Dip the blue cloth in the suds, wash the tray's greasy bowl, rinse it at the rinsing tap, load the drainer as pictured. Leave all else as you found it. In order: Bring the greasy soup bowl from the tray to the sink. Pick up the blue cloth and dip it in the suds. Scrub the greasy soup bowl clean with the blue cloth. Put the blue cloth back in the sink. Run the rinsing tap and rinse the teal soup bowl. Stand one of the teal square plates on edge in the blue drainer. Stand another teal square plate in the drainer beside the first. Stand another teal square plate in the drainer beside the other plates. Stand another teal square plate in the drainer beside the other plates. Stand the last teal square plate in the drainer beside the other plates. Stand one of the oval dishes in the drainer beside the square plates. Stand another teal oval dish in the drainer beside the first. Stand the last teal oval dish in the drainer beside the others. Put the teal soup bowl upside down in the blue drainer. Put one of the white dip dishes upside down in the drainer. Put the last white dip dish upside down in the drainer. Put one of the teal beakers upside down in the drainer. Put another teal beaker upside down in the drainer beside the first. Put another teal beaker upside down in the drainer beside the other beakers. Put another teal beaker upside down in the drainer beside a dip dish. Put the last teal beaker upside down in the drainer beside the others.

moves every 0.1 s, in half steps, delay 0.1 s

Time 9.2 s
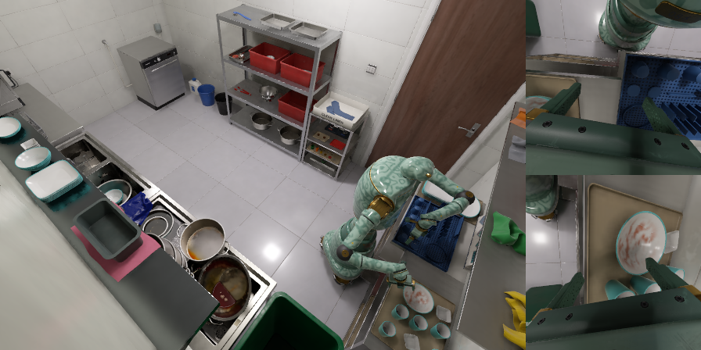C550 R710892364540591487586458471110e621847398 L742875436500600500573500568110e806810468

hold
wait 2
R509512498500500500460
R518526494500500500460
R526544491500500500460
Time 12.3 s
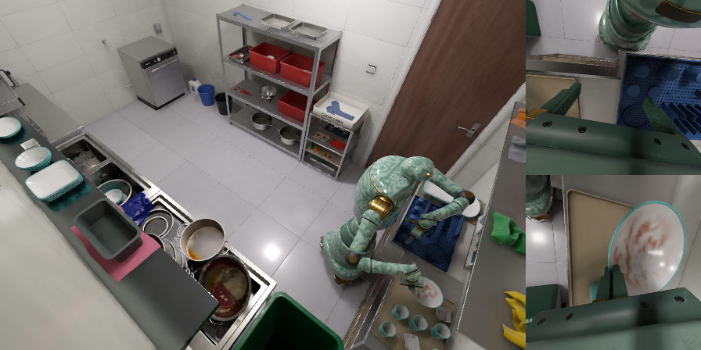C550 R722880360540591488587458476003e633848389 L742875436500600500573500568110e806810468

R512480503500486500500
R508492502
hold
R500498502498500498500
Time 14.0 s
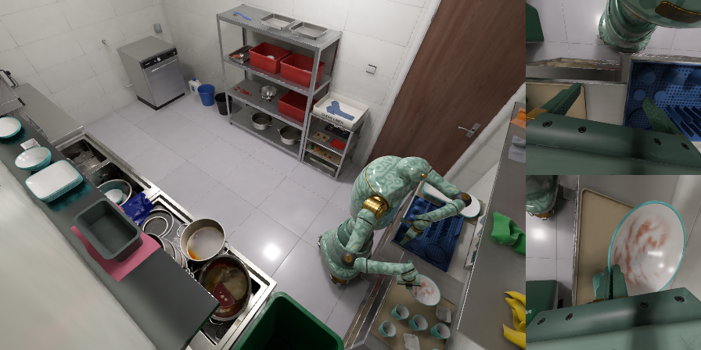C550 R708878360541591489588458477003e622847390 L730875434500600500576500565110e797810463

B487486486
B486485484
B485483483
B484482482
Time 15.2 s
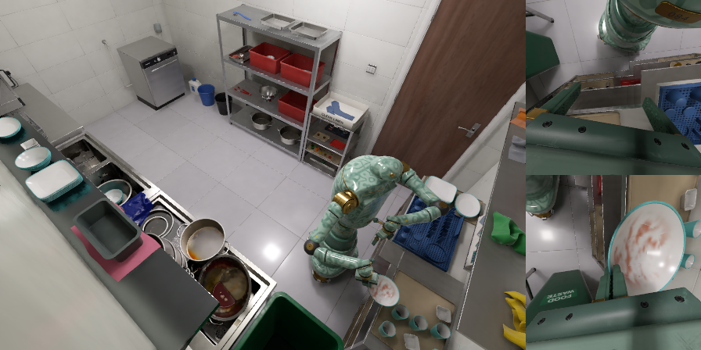C550 R647878363538591481582458461003e569847409 L682875432500600500587500549110e754810448

B474472471
B474471470
B473470469
B472469468
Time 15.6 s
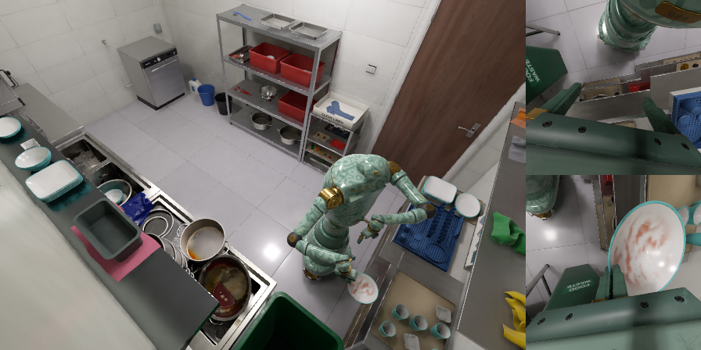C550 R622878368536591478578458454003e545847421 L662875433500600500591500542110e733810444

B471469468
B470468467
B470467466
B470467466
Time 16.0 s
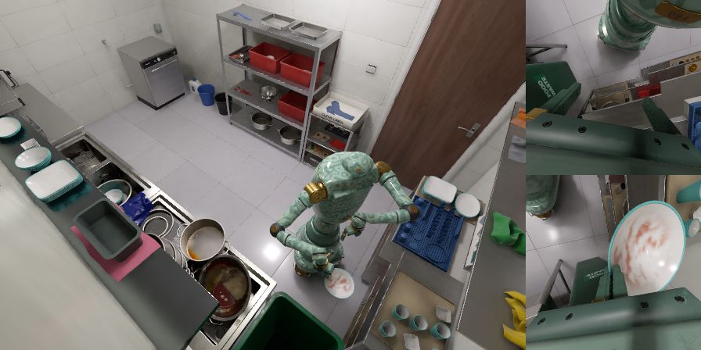C550 R591878377534591475574458447003e520847437 L638875438500600500594500533110e709810441

B468466465
B467465464
B467464463
B468465463
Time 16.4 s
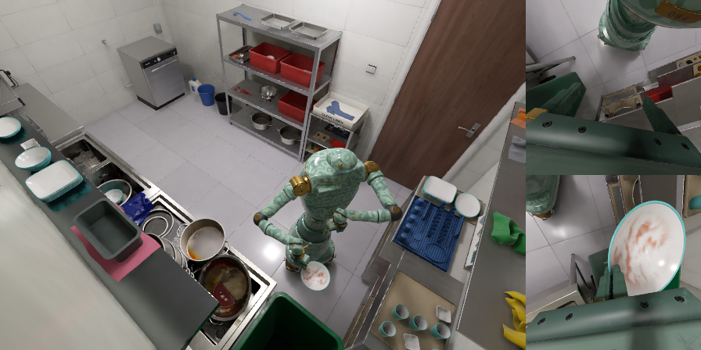C550 R558878390531591471567458439003e494847457 L612875446501600500597499523110e683810441

B467464462
B467464463
B466464463
B466464462
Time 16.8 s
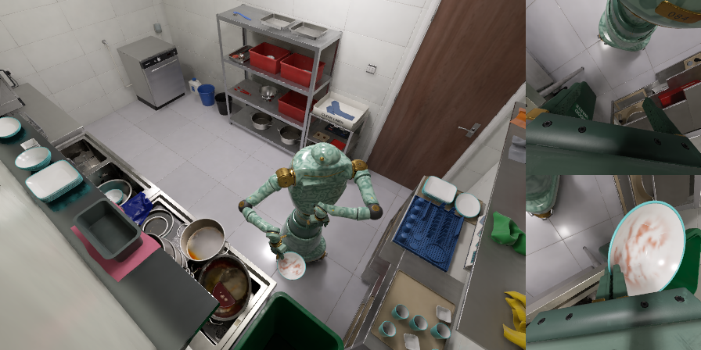C550 R526878406528591468560458432003e470847481 L586875456501600500599499512110e656810444

B466463461
B466463462
B466463462
B466463462
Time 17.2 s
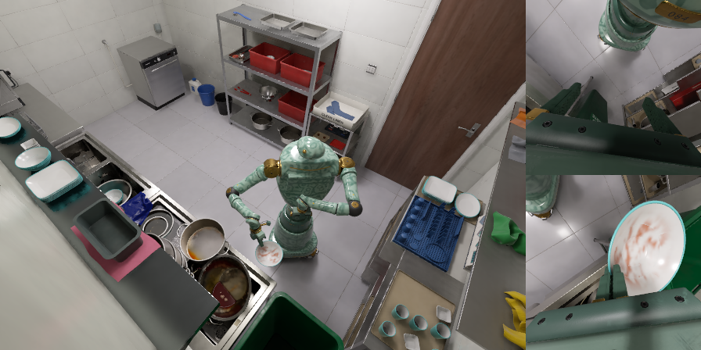C550 R496878427524591465552458426003e449847508 L560875470501600500600499501110e629810450

B465463461
B466464462
B466463462
B466463462
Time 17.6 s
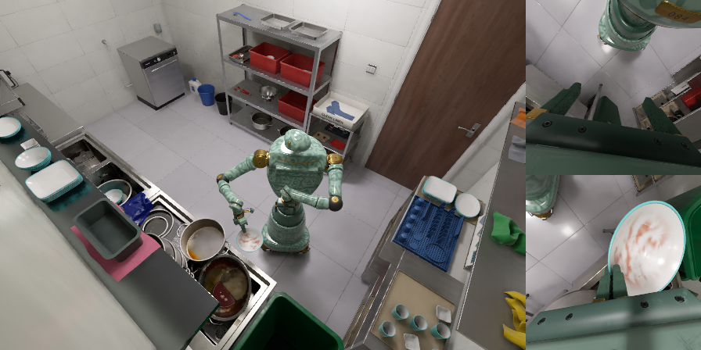C550 R468878452519591463543458420003e430847537 L537875487500600500599500489110e603810459

B467464463
B467464463
B467465463
B467465464
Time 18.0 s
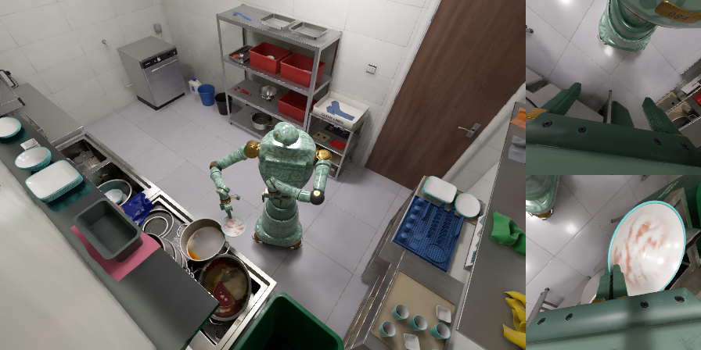C550 R441878482515591460533458416003e416847567 L514875508501600500597499477110e579810471

B468465464
B468466464
B470467466
B470467467
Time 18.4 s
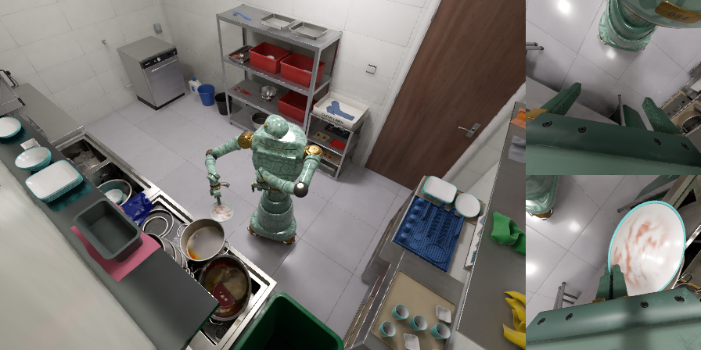C550 R423878506511591459525458413003e405847598 L498875526501600500595499468110e557810484

B471468467
B471469468
B472470469
B473471470
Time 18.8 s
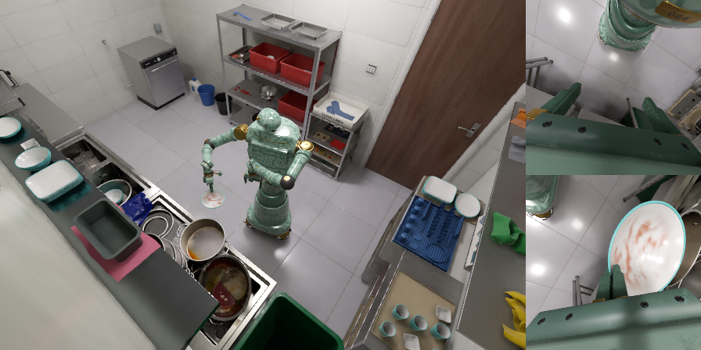C550 R406878537507591458516458411003e398847626 L482875548501600500591499458110e538810499

B474472470
B475472471
B476474473
B476474474
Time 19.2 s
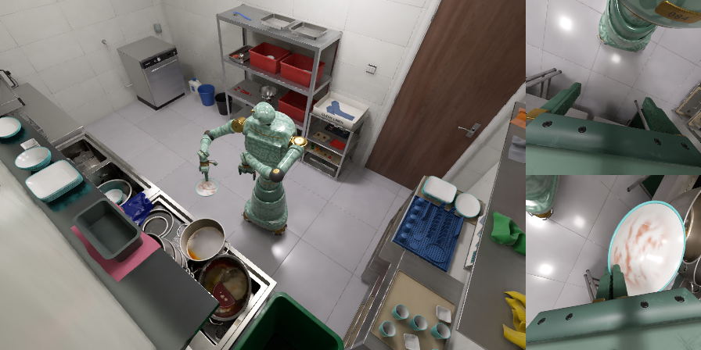C550 R396878558504591458509458410003e394847652 L473875564501600500587499451110e523810513

B477475474
B479477476
B480478477
B481479478
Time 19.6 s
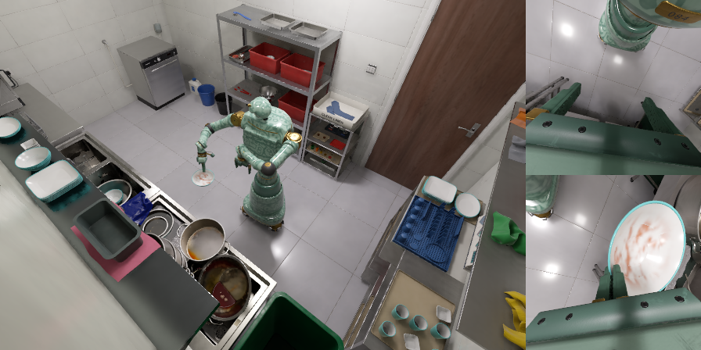C550 R387878583500591458502458409003e393847674 L464875582501600500583499444110e511810526

B482479479
B483481481
B484483482
B485484483
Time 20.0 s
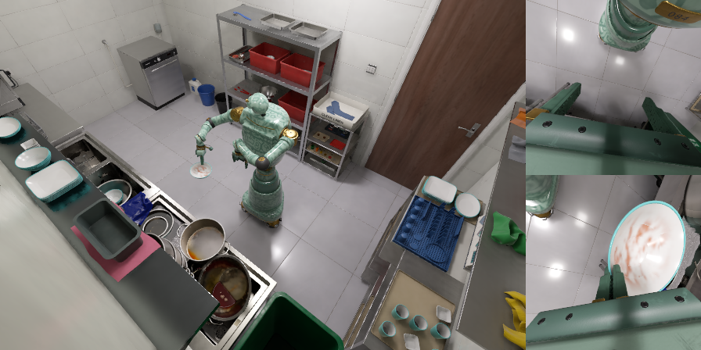C550 R382878599498591458497458409003e393847692 L459875594501600500580499440110e502810537

B487485485
B488486486
B489487487
B490489489
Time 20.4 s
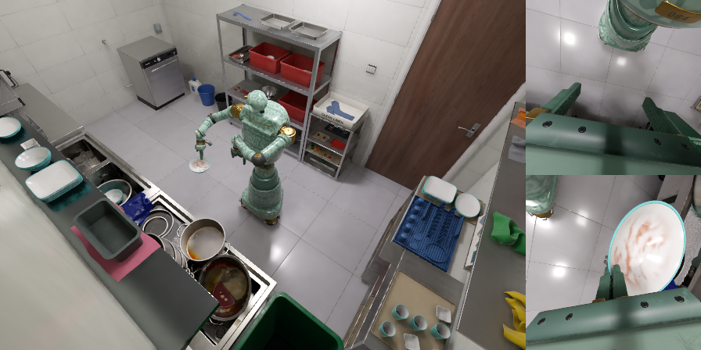C550 R378878612496591458493458410003e393847704 L455875605500600500578499437110e496810545

B492491491
B493492492
B494493493
B496495495
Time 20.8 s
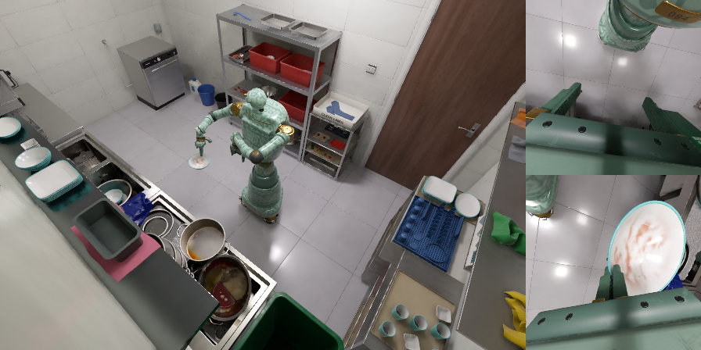C550 R377878620495591458491458410003e394847712 L453875610500600500576500435110e492810550

B497497497
B498498498
hold
hold
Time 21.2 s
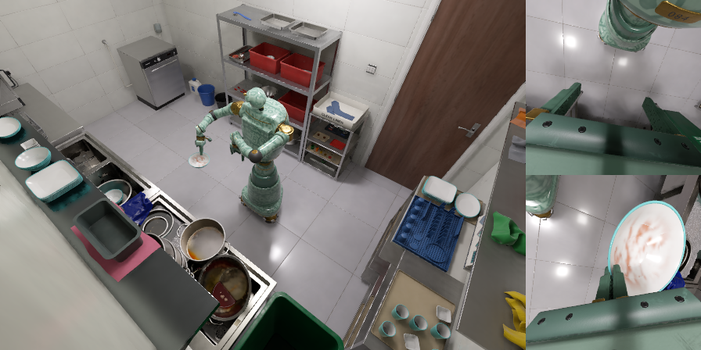C550 R377878622495591458490458410003e394847714 L453875612500600500575500434110e491810552

hold
hold
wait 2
L497500497500502502500
L491498494501508504500
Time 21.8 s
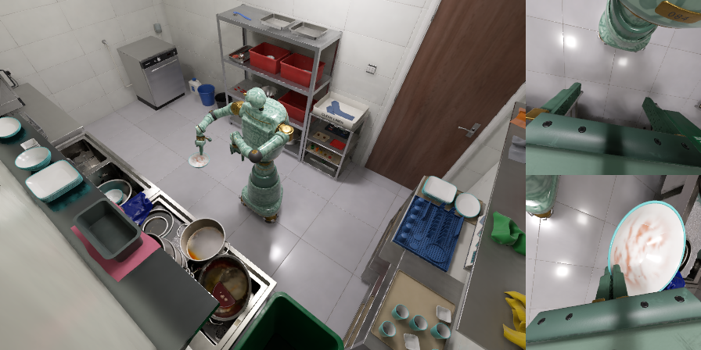C550 R376878622495591458490458410003e394847714 L453875612500600500575500434110e492810551

L486498489502512509500e508498493
L479498483502516511500e510498490
L474496480501520515500e515504487
L467494474499524516500e517504485
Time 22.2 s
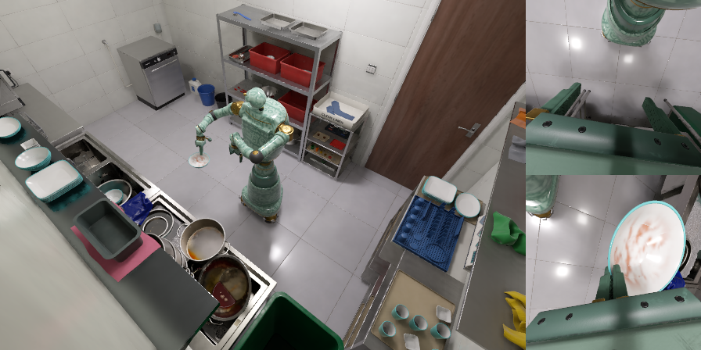C550 R376878622495591458490458410003e394847714 L448874609492600501567506426110e494811549

L464494468498530520500e520502484
L459492463495534523500e525504479
L456488456493536525500e527506479
L454486447488540526500e532502476
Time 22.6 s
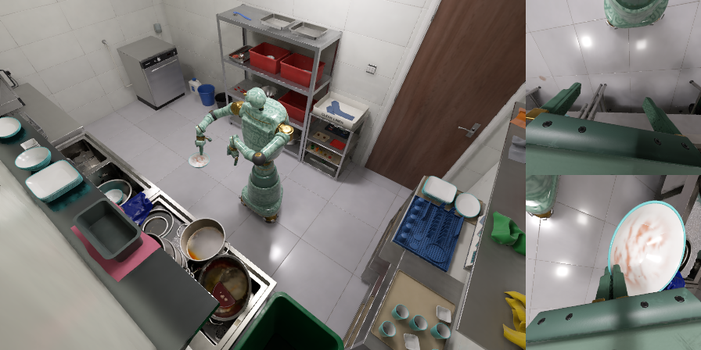C550 R376878622495591458490458410003e394847714 L439873601477597502545512412110e499811545

L451482440483544529500e534504477
L451478434477546532500e538504475
L452474426471548533500e540504476
L454470420464550533500e544506475
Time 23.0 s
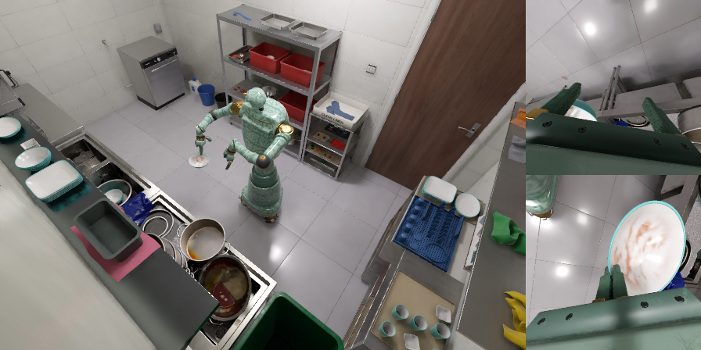C550 R376878622495591458490458410003e394847714 L427868584454589498505500400110e507812540

L459466415456552532500
L462460408449552530500
L470456403441550528500
L476452401435548527500e554506479
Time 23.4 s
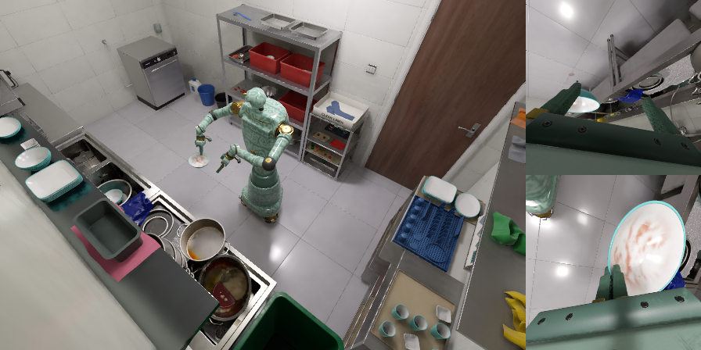C550 R376878622495591458490458410003e394847714 L420859565434574487472460412110e517813535

L484450402429548524500e555510481
L490450402424546519500e555508483
L498446403419540515500e552504487
L506446405416538511500e554504489
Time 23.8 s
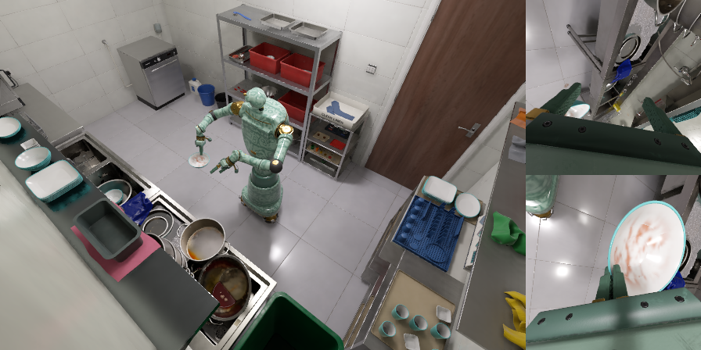C550 R376878622495591458490458410003e394847714 L418850546420556477459422453110e528814531

L513448411415534506500e553504491
L520450416414530502500e551506492
L523452423415526498500e548506494
L526454428415522496500e548504496
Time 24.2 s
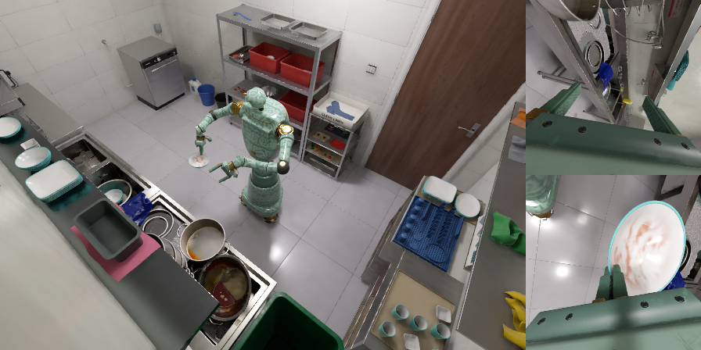C550 R376878622495591458490458410003e394847714 L422838526412535466456414526110e539814529

L530456435415520494500e546502498
L533460444420516491500e543502499
L531464449426514490500e541502501
L530468455431510489500e536502502
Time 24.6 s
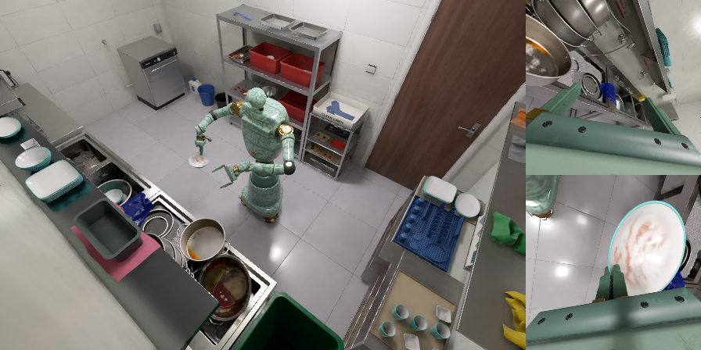C550 R376878622495591458490458410003e394847714 L427831515410521462457441569110e549814529

L529472461437508489500e530504502
L528476467445506488500e530500502
L524482472451504489500e528500502
L521484480459504491500e520502502
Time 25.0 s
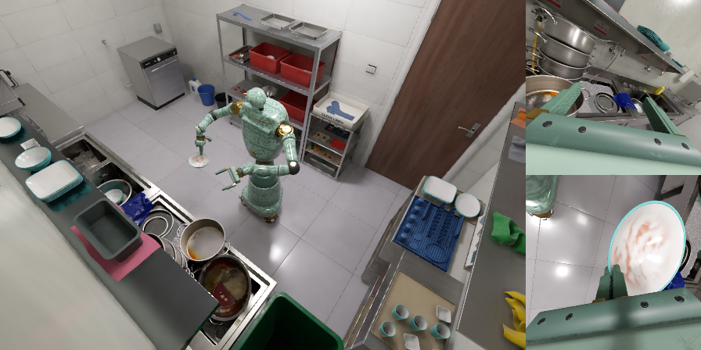C550 R377878622495591458490458410003e394847714 L433826508409512460458479588110e555814530

L518488483467504491500e520500502
L513490488477502493500e512500503
L510494492484500497500
L505496497492500498500
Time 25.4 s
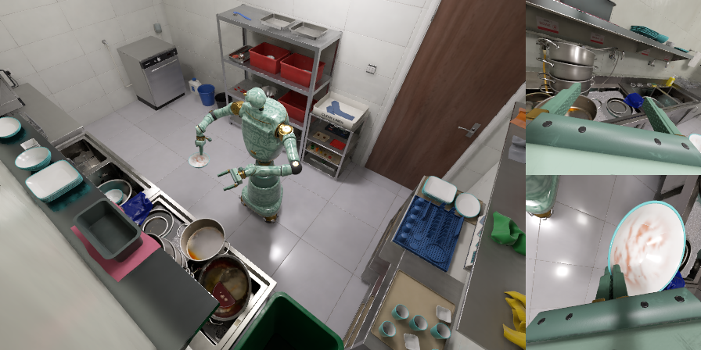C550 R377878622495591458490458410003e394847714 L436824505409509459459500591110e558814530

hold
hold
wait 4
L502498502
hold
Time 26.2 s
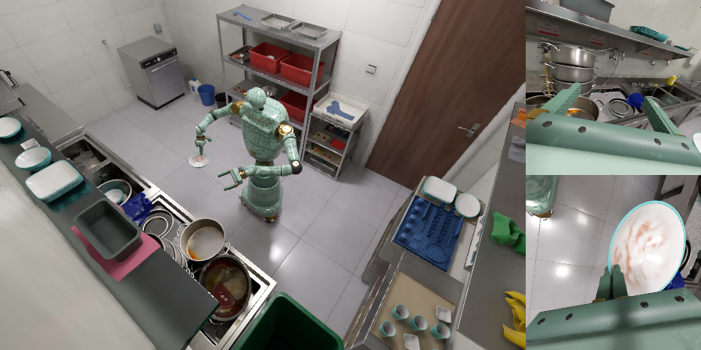C550 R376878622495591458490458410003e394847714 L436824505409509459459500591110e558814530

hold
hold
R500502500e495496503 L500502500
R500512500e486484509 L500512500e500516498
R500524500e479484512 L500526500e499532496
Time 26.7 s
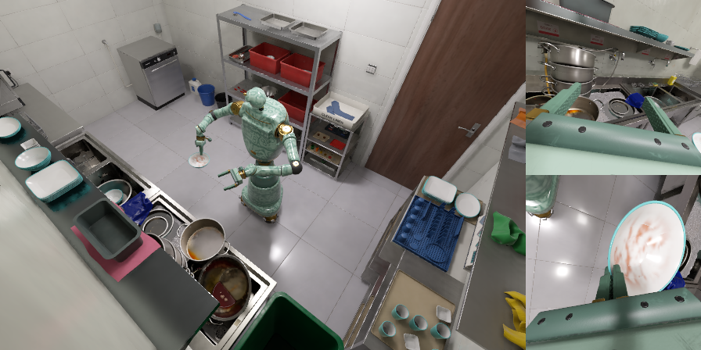C550 R377879622495591458490458410003e393846715 L436825505409509459459500591110e558815530

R500536500e477494511 L500540500e499548494
R500548500e479506510 L500552500e499558494
R500556500e484514507 L500558498e499562494
R500554502e487520503 L500556500e499560494
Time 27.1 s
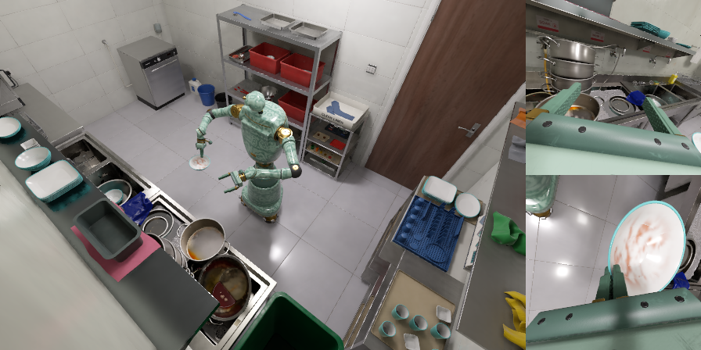C550 R376888622495591458490458410003e389847717 L436834505409509459459500591110e558827529

R500548502e487522501 L500550500e499556494
R500540500500500500500e487522501 L500542500e500550492
R502540500e488524499 L502542500e502550492
R502542500e489524502 L502544500e502552492
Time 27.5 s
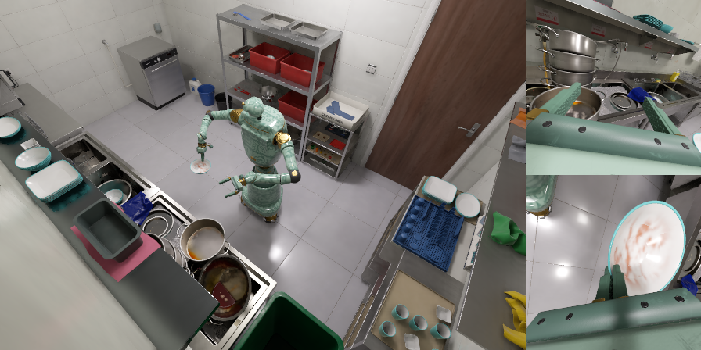C550 R376900622495591459490458410003e386852717 L436846504409509459459500591110e558838527

R500544502e489524502 L500544500e500552492
R500542500e489522502 L500542502e500552492
R502538500498500500500e489520502 L502540502e502552492
R502528500e489516502 L503528503e502546492
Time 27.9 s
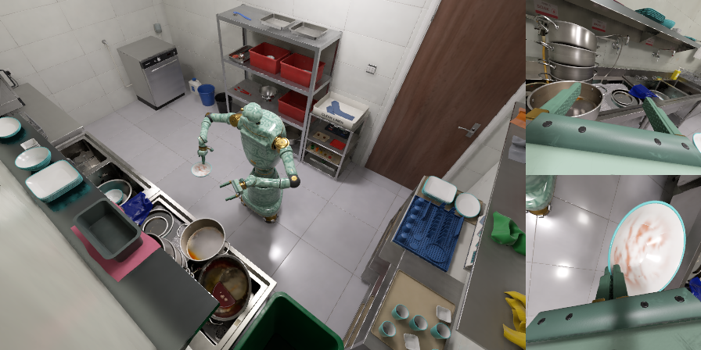C550 R376909622495591459490458410003e384857717 L436855505409509459459500591110e558849525

R502516502e491508502 L503516503e502534492
Re496498501 L502502502e501516496
R500498500
hold
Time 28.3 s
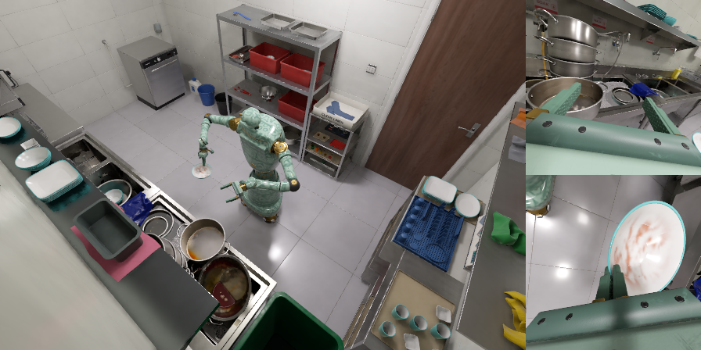C550 R376911622495591458490458410003e383858718 L436857505409509459459500591110e558854524

hold
hold
R491496502498494500500 L495506513503498497460
R482492506498488500500 L487514530508496490500
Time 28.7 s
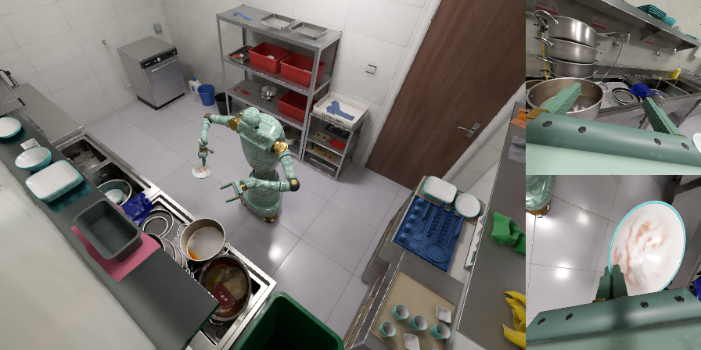C550 R376912622495591458490458410003e383857718 L436858505409509459459500591110e558854524

R465486511500480500500 L475524552514494481500
R452482514500472500500 L465536568520490474500
R443480516500468498500 L460542581523488468500
R439478516500466498500 L460544590524488464500
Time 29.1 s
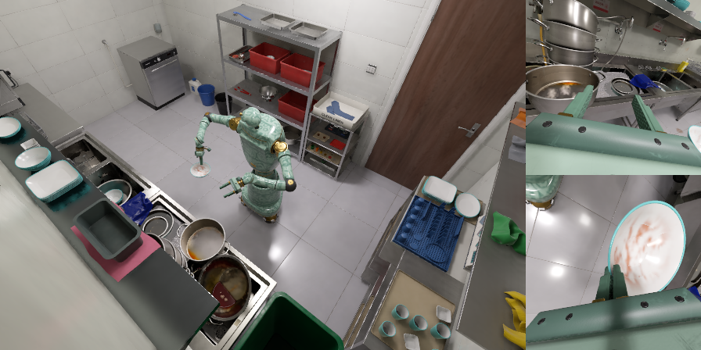C550 R368909625503591458506458409003e382855718 L430864517415528456453496588070e544852522

R439478518500464498500 L459546594526486463500
R439478518500464500500 L460546592526486463500
R439478518500464500500 L460544592526486465500
R439478518500466498500 L462544592526486465500
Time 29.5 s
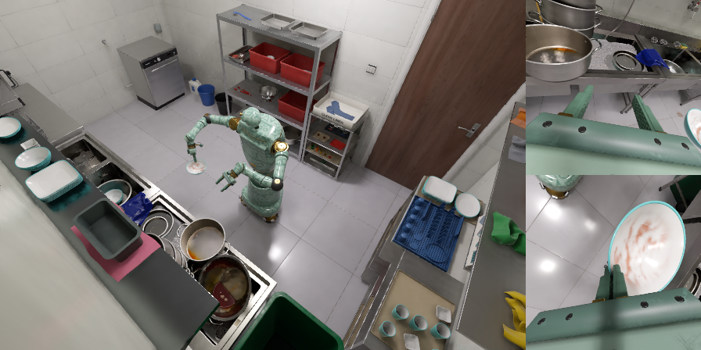C550 R355904629515591462530459414003e380859713 L421873536430557456444493582070e519848524

R441478518500466498500 L464544592526486465500
R441478518502464500500 L463542594526488463500
R441480516502466500500 L463540596526488463500
R446482515502470498500 L465540595526486465500
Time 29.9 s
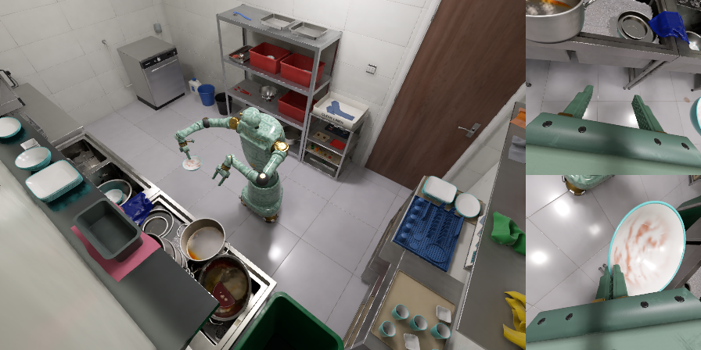C550 R340899633527591469553459426003e376861701 L412884558455582465433495574070e495843535

R458484514500476500500 L466538591525488469500
R474490509500486500500 L470532584522490472500
R489494506502494500500 L480524565517492477500
L487514542511494486500
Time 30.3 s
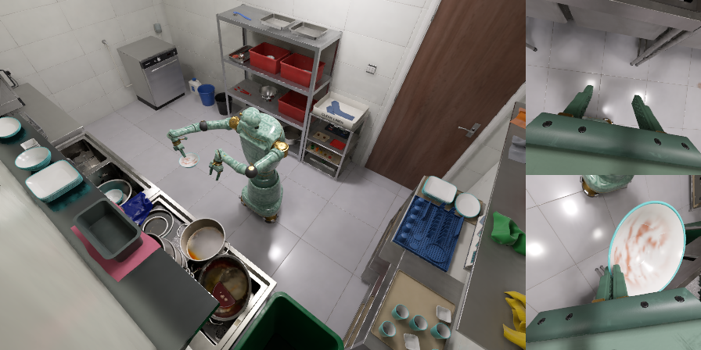C550 R334897635531591473562459433003e374860693 L405891576477594476426500568070e479842550

L494506519506498493500
L499502506502500498500
hold
hold
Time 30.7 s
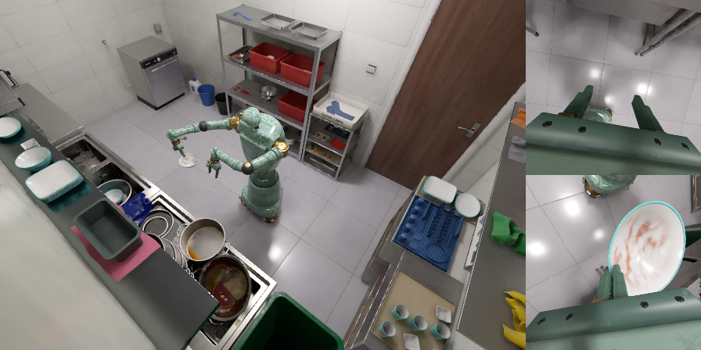C550 R334897635531591473562459433003e374860693 L405892578481596478426500567070e477842552

L502498500
hold
hold
R502496500
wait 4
B501499500
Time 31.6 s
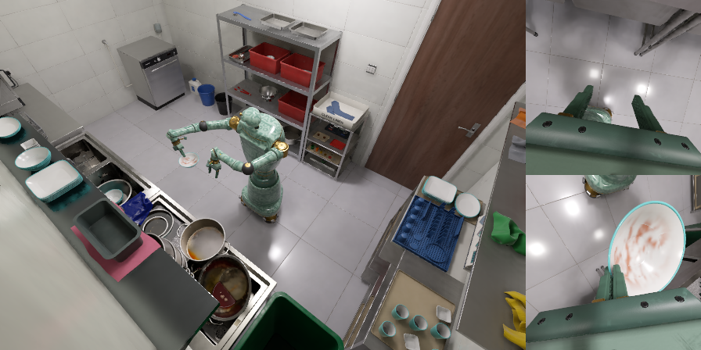C550 R334897635531591473562459433003e374860693 L405892578480595478426500567070e477842552

B502499500
B503499500
B504498499
B506497499
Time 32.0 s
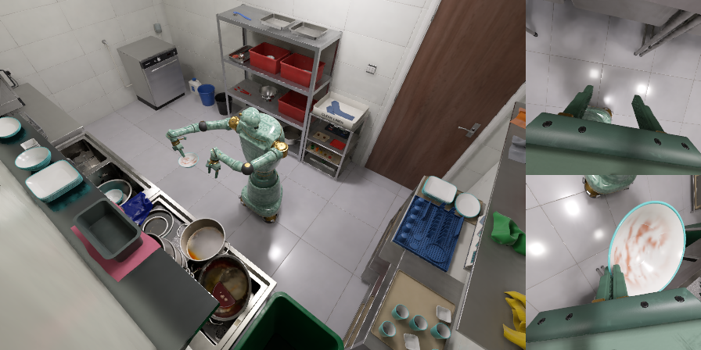C550 R333897635531591473562459433003e372860693 L403892577480595478426500567070e476842552

B507497499
B507496500
B508495500
B510495499
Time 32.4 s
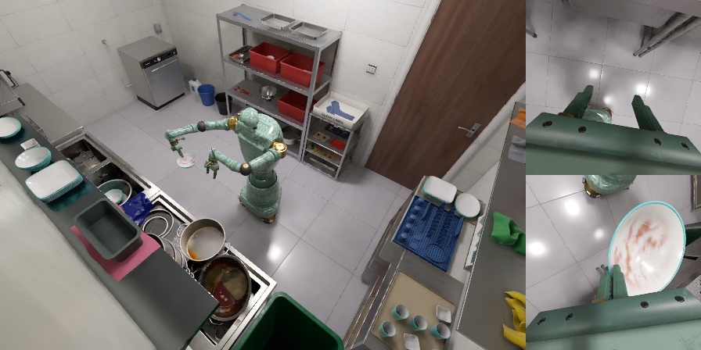C550 R329897633531591473562459433003e369860692 L399892576480595478426500567070e473842550

B511495499
B512494499
B513494499
B514493498
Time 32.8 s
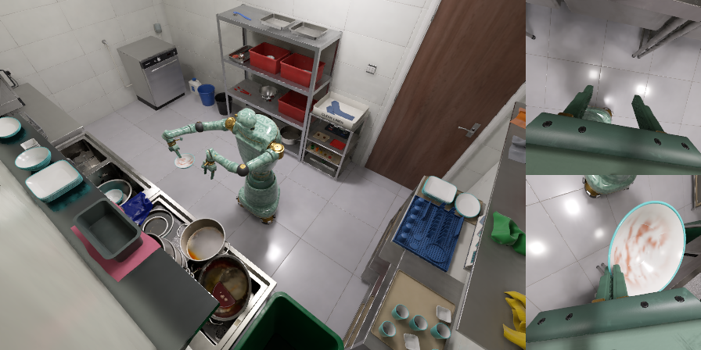C550 R324897632531591473562459433003e364860690 L394892574480595478426500567070e467842548

B515493498
B515492499
B516492499
B518491499
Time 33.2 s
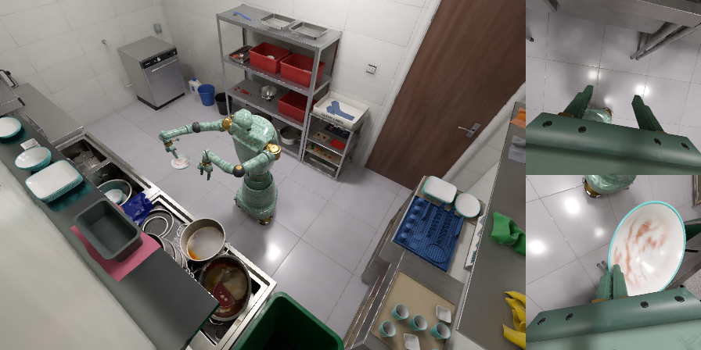C550 R317897630531591473561459432003e358860687 L387892572480595478426500568070e460842546

B519491498
B519490498
B519490498
R502496500498498500500 B520490498
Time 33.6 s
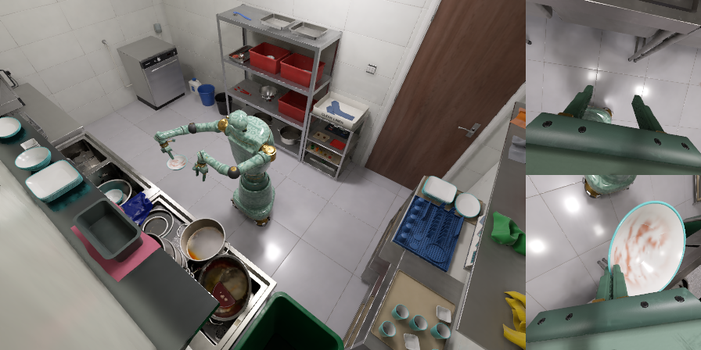C550 R309897627531591473561459432003e349860685 L378892569480595478427500568070e451842542

R502498500 B521490498
B522489498
B523489498
B523488498
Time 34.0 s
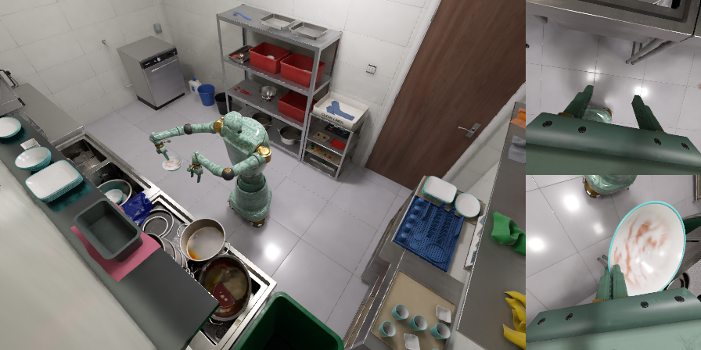C550 R298897624531591472561459432003e340860682 L367892565480595478427500569070e440842539

B523488498
B524488498
B525488498
B525488498
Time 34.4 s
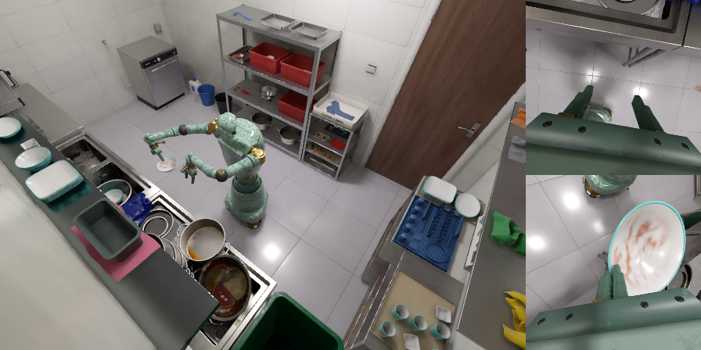C550 R288897621530591472561459432003e329860678 L357892562480595478428500569070e429842535

B525487498
B526487498
B526487498
B526487497
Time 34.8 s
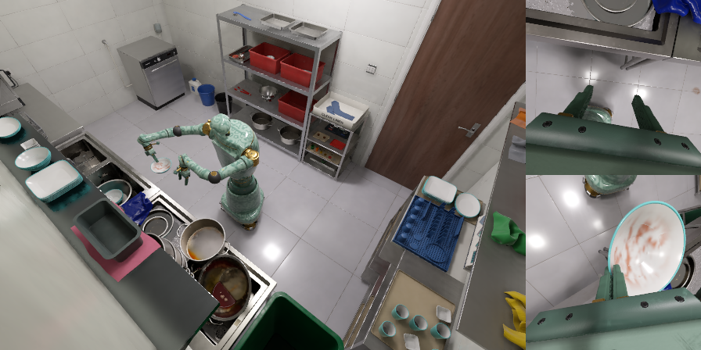C550 R277897618530591472560459432003e318860675 L345892559479595479428500569070e417842530

B527487497
B527487498
B526487498
B526487498
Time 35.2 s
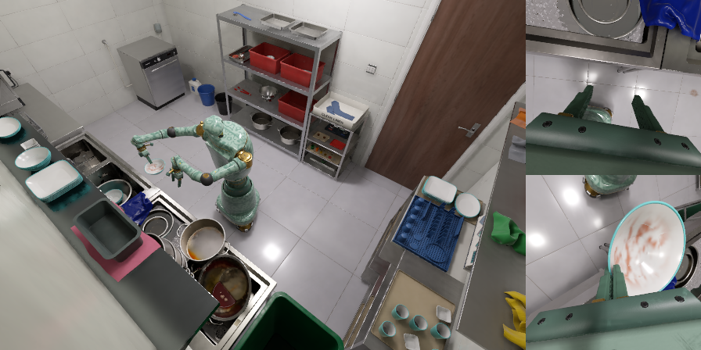C550 R263897614530591472560459431003e307860671 L331892554479595479429500570070e405842526

B527487498
B527486497
B526487497
B526487498
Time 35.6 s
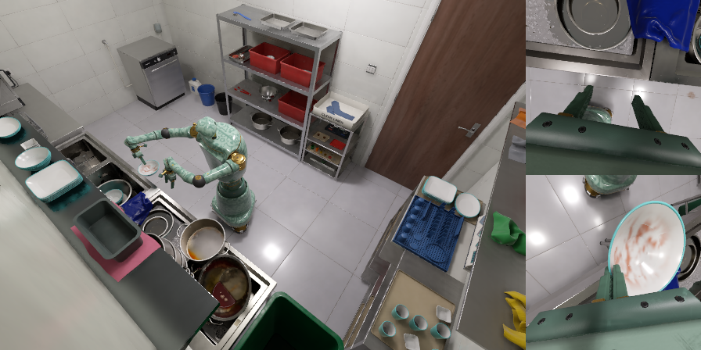C550 R251897611530591471559459431003e295860668 L319892551479595479429500570070e392842522

B526487498
B526487498
B526487498
B525487498
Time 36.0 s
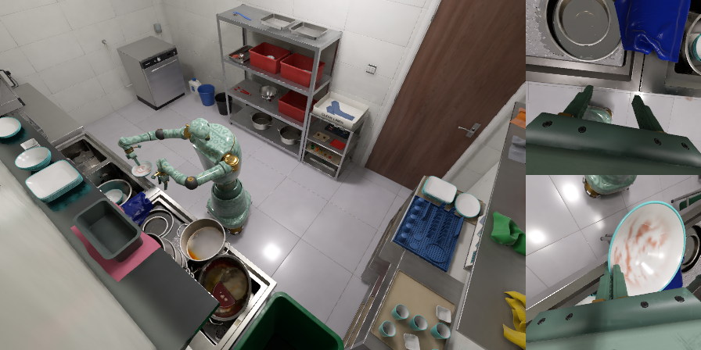C550 R241897608530591471559459430003e284860664 L308892548479595479429500571070e380842518

B524488497
B524488497
B524488498
B524488498
